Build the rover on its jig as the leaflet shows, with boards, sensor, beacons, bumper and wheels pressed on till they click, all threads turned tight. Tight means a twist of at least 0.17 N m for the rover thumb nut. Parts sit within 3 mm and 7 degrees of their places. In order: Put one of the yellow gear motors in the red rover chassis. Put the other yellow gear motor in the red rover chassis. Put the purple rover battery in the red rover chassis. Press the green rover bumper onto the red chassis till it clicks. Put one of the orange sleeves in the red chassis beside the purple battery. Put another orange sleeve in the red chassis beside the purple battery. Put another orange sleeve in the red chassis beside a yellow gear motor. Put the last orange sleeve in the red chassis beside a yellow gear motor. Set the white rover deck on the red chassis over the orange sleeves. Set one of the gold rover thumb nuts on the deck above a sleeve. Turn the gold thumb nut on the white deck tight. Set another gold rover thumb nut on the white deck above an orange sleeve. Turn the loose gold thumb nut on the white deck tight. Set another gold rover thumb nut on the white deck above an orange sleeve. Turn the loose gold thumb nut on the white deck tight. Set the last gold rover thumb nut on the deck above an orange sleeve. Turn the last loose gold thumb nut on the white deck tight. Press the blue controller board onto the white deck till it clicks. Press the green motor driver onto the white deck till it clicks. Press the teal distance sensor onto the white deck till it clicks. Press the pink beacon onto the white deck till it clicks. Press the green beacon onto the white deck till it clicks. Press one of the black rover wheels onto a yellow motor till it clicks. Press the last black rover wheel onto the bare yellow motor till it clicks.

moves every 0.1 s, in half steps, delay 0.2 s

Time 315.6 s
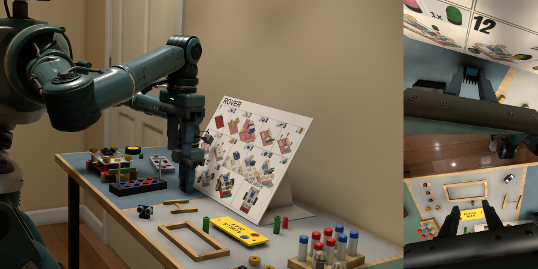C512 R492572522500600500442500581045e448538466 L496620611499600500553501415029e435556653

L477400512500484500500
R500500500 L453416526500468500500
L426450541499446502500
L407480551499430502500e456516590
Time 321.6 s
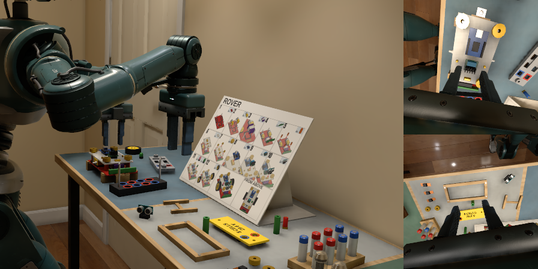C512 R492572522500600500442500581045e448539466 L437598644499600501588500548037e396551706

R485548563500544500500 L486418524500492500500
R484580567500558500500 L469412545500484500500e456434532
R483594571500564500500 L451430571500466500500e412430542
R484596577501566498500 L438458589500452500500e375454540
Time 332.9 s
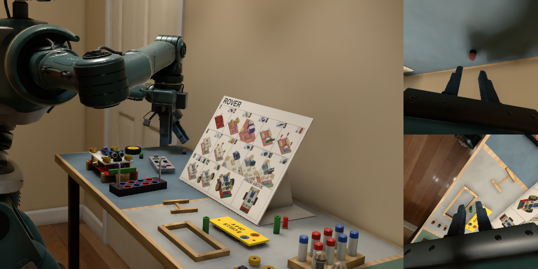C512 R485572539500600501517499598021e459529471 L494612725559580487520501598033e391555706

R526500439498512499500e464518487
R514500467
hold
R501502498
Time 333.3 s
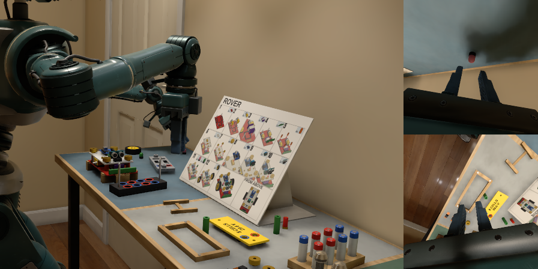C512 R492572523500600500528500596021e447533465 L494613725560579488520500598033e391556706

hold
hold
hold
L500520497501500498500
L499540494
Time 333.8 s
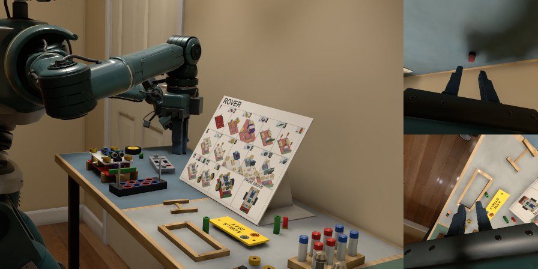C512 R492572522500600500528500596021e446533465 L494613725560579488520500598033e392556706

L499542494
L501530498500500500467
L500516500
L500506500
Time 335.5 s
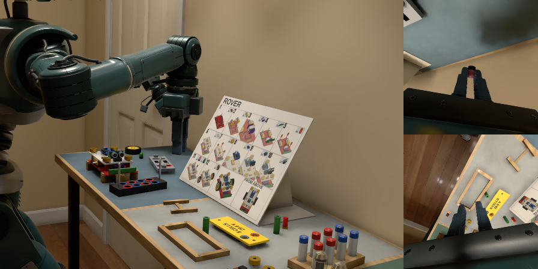C512 R492572522500600500528500596021e446533465 L489597716557579479536499593013e386550710

L414502377497596500500
L412502377500596500500
L409502380500596500500
L409502383499596502500e517502495
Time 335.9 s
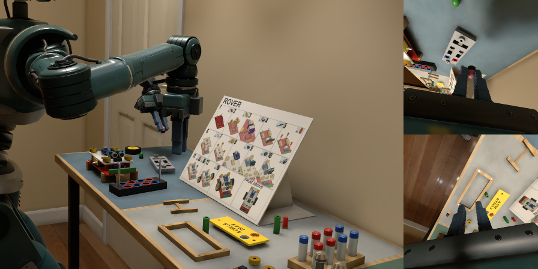C512 R492572522500600500528500596021e446533465 L469595688526580445591499542013e380551711

L410502386497594503500e526502493
L410502389499594502500
L409502390499596502500
L411502394499596502500
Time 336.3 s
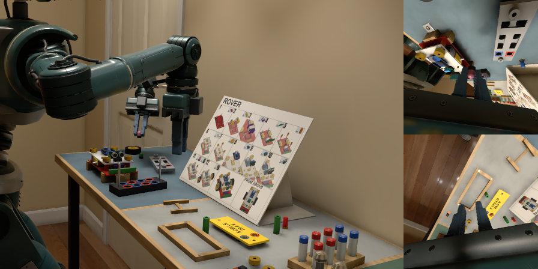C512 R492572522500600500528500596021e446533465 L452595667489579440598500483013e383551711

L416504401499594502500
L425508411499586502500e564508469
L449526439499558502500e549496478
R500500500 L474540469499526502500
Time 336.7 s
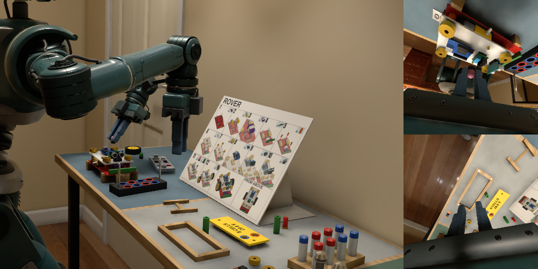C512 R492572522500600500528500596021e446533465 L433596646453579461565501424013e393554706

L490530490
L497510497500502500500
hold
L501500498
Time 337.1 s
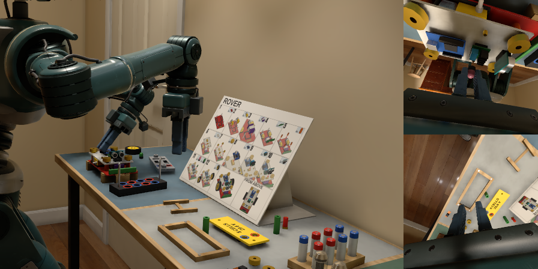C512 R492572522500600500528500596021e446533465 L428602640446579470549501413013e399555703

L500502500
L501510498
L501518498498500499500
L501516498
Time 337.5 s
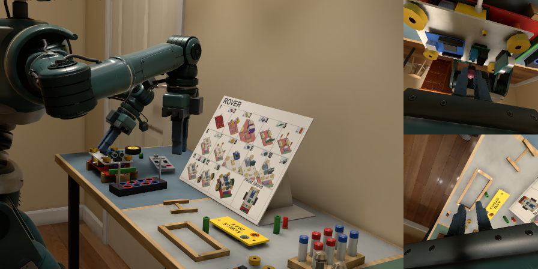C512 R492572522500600500528500596021e446533465 L428602640446579471548501412013e399555702

L502510501
L502510501
L500512500
L498514499
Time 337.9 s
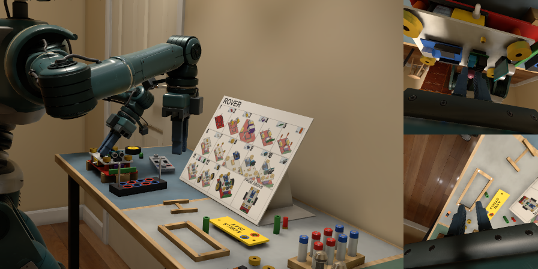C512 R492572522500600500528500596021e446533465 L428605639446579470548500412013e399557702

L497514497
L497516497
hold
hold
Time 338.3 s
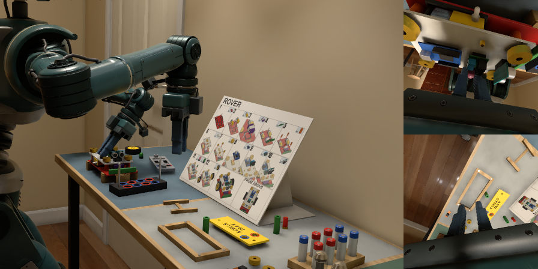C512 R492572522501600500528500596021e446533465 L428606639446579470548500412013e399557702

L498510499
L498506499
L500502500
L501498498
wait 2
L501500498
L500502500500500500510
L500502500500500500508
hold
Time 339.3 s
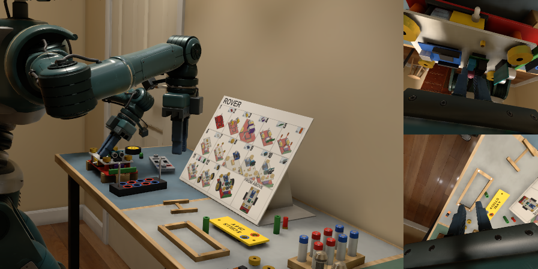C512 R492572522500600500528500596021e446533465 L428606639446579471548500412013e399558702

hold
L500496500
L500480500
L500462500
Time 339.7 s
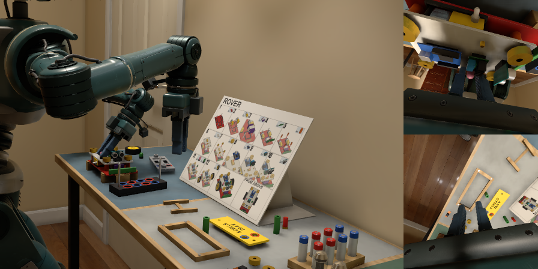C512 R492572522500600500528500596021e446533465 L428607639446579471548500412021e399558702

L500458500
L500464500
L500478500
hold
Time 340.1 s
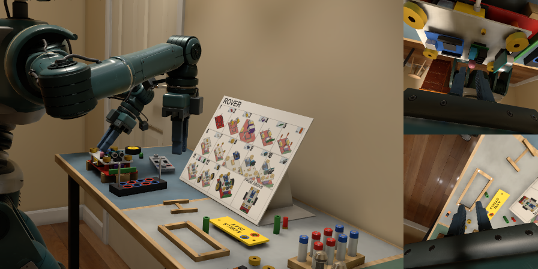C512 R492572522500600500528500596021e446533465 L428600639446579471548500412021e399555703

hold
L500500500
L502500504500500500511
L510502526503500493500
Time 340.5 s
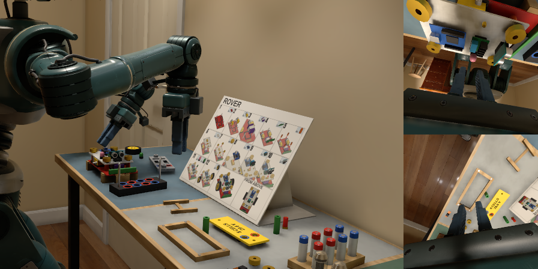C512 R492572522500600500528500596021e446533465 L428597639446579471548500412021e400554703

L521502553509500486500
L534504582513500477500
L542504601515500471500
L546504612517500470500
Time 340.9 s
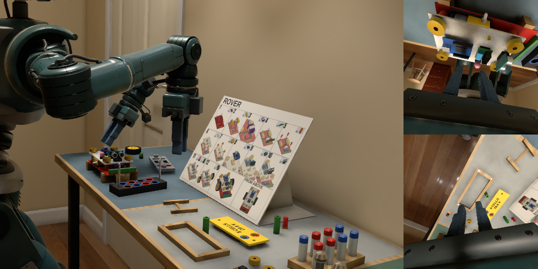C512 R492572522500600500528500596021e446533465 L431598647452584474548500412032e398552705

L546504615517500470500e461470523
L549504614518500468500
L549504614518500468500
L548508613519500467500
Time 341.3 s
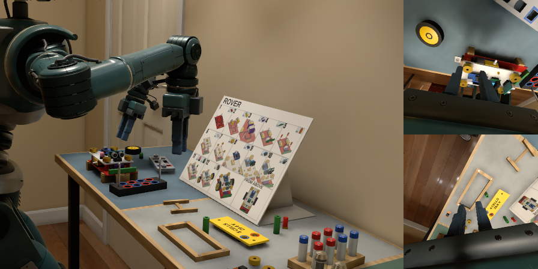C512 R492572522500600500528500596021e446533465 L441599671472595484548500412032e389547710

L546516609519500467500
L538540587514500476500
L526564560510500485500
L513568531
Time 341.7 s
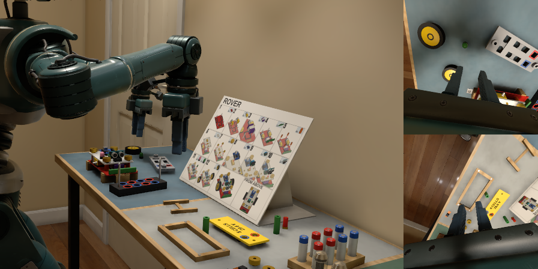C512 R492572522500600500528500596021e446533465 L451601695495600497548500412032e382544713

L505554509
L500530500
hold
hold
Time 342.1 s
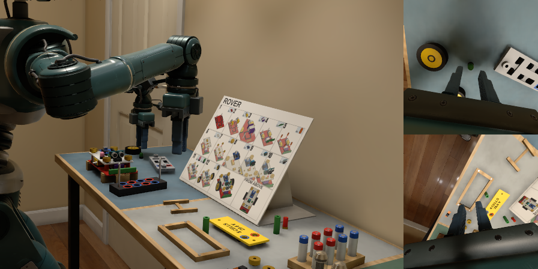C512 R492572522500600500528500596021e446533465 L454614701499600500548500412032e381548712

hold
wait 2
L500520500
L500540500
L501542498
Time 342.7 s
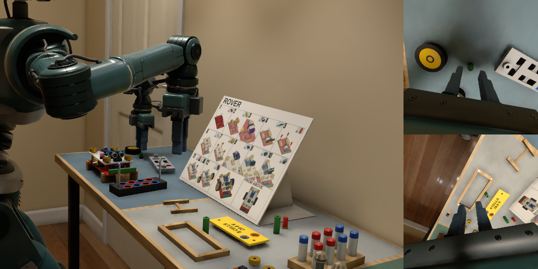C512 R492572522500600500528500596021e446533465 L454614701499600500548500412032e381548712

L501530498500500500468
L500516500
hold
hold
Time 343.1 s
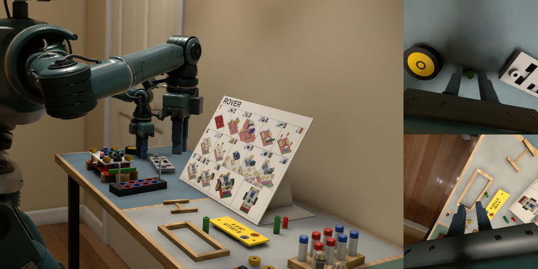C512 R492572522500600500528500596021e446533465 L454622701499600500548501412027e382551711

hold
hold
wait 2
L500468500
L498434496
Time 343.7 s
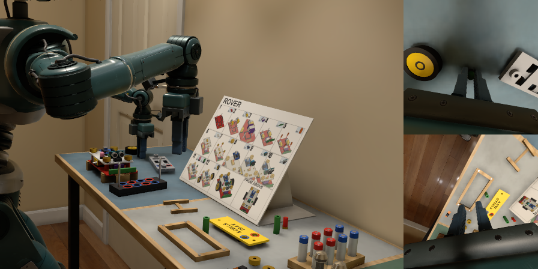C512 R492572522500600500528500596021e446533465 L454622701499600500548501412014e382552711

L496412479
L492412452
L485442416
L479480386
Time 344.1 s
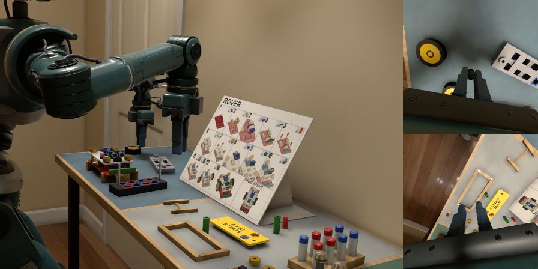C512 R492572522500600500528500596021e446533465 L453608697499600500548501412014e380547712

L475502372
L475502369e540512486
L478502374e548512482
L481500384
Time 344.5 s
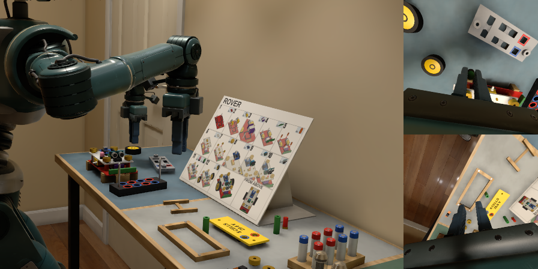C512 R492572522500600500528500596021e446533465 L449603673499600501548501412014e384547711

L485500408
L486502435
L492502465
hold
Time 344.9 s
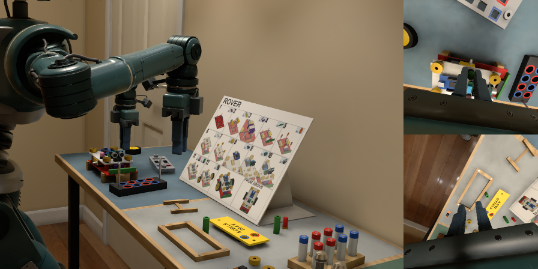C512 R492572522500600500528500596021e446533465 L445603651499600501548501412014e394550707

hold
hold
L502510501
L502518501
L502516501
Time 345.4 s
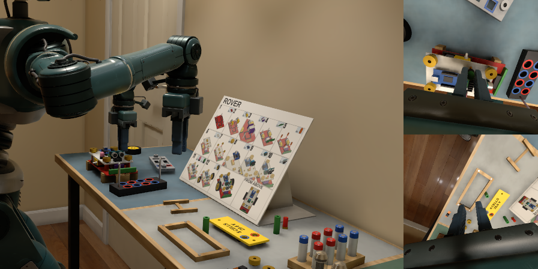C512 R492572522500600500528500596021e446533465 L444603648499600500548501412014e397551706

L502510501
L500510500
L499512502
L500516500
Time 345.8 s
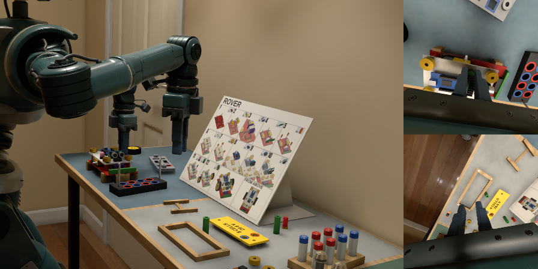C512 R492572522500600500528500596021e446533465 L445607648499600500548501412014e396552705

L500516500
L500514500
L500514500500500500500
hold
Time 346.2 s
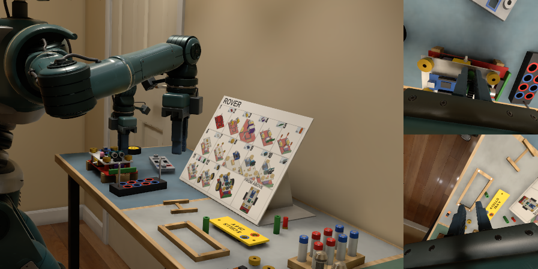C512 R492572522501600500528500596021e446533465 L444608648500600501548501412014e396553705

hold
L502516501
L502520501
L502522501
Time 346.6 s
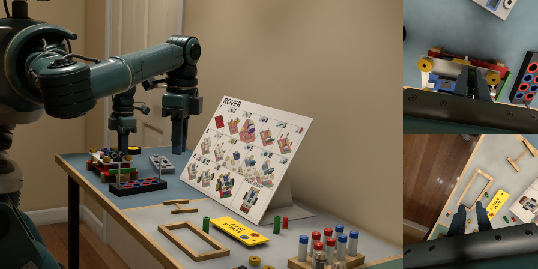C512 R492572522501600500528500596021e446533465 L444608648500600501548501412014e396553705

L502526501
hold
L502524501
L502516501
L502506501
L502500501
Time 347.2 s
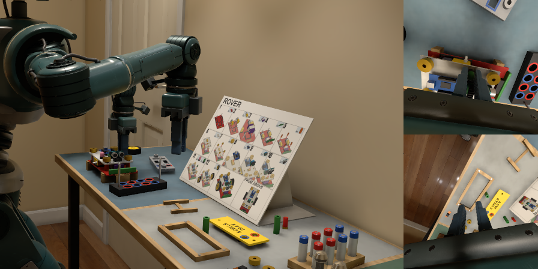C512 R492572522501600500528500596021e446533465 L444608648500600501548501412014e396553705

L502498501
L502496501
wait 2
L502498501
L502500501500500500510
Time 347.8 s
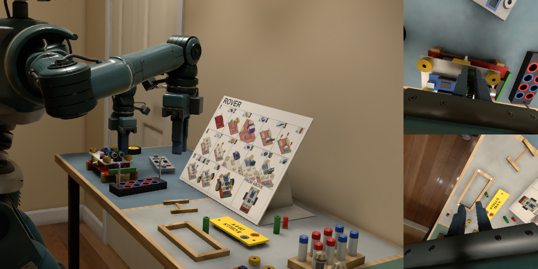C512 R492572522500600500528500596021e446533465 L444608648499600500548501412014e396553705

L502502501500500500508
L500502500
hold
L498496499
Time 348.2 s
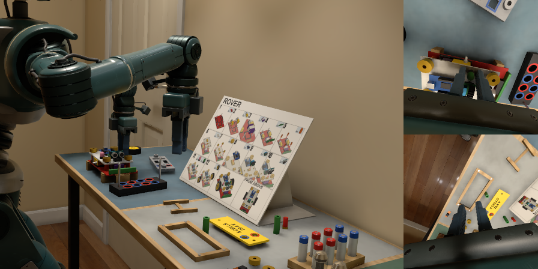C512 R492572522500600500528500596021e446533465 L445608649500600500548501412022e396553705

L498480499
L500462500
L500458500
L500464500
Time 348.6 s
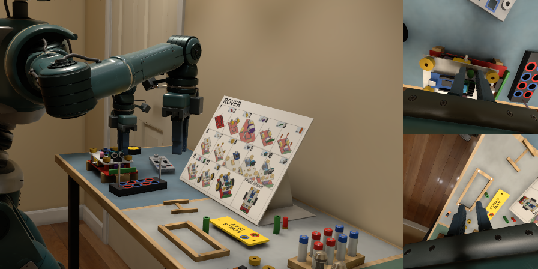C512 R492572522500600500528500596021e446533465 L444605648500600500548501412022e396552705

L500480500
L500492500
hold
hold
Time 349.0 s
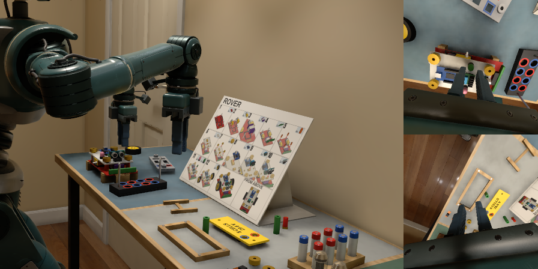C512 R492572522500600500528500596021e446533465 L444599648500600501548501412022e397549706

L503500531506486489540
L506500566514472480540
L505500599521460474540
L504500622527450470540
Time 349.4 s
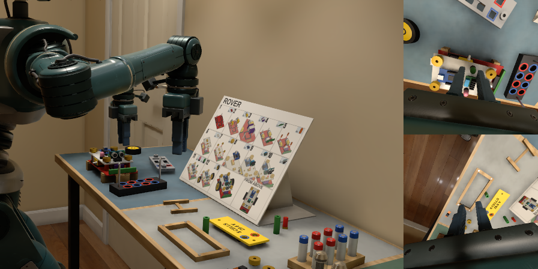C512 R492572522500600500528500596021e446533465 L445599653504600504554501416029e395549707

L504498632532446470540
L503496636535446472500
L500496636540446476500
L497496637542444480500
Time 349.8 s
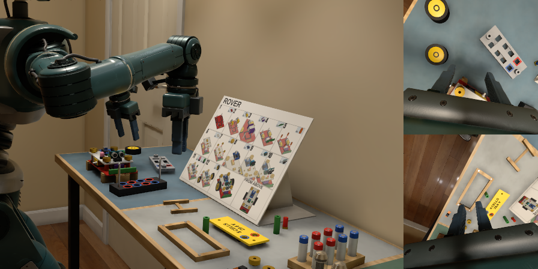C512 R492572522500600500528500596021e446533465 L446599683520592533584501445069e378546713

L496500636545442485500
L494510629546444488500
L494536600536456493500e526512493
L496560569524472499500e529510493
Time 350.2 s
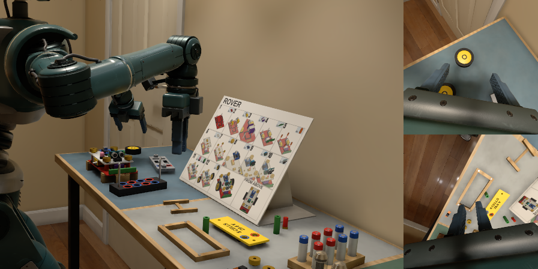C512 R492572522500600500528500596021e446533465 L445598708512576564598501480082e375546713

L498564537513488500500
L500556513
L500534500
hold
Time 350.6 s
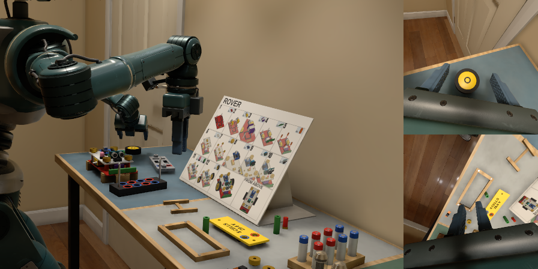C512 R492572522500600500528500596021e446533465 L444611721501565576600501498082e380550711

hold
hold
L500520500
L500538503
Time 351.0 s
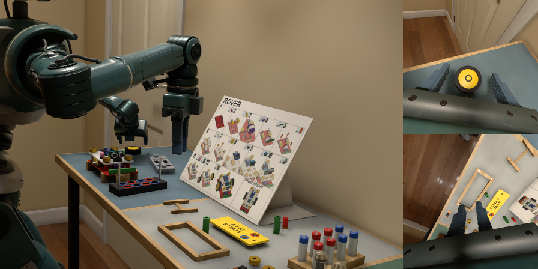C512 R492572522500600500528500596021e446533465 L444613721501565576600501498082e381551711

L499538502
L500528500500500500460
L501516498500500500460
L500506500500500500460
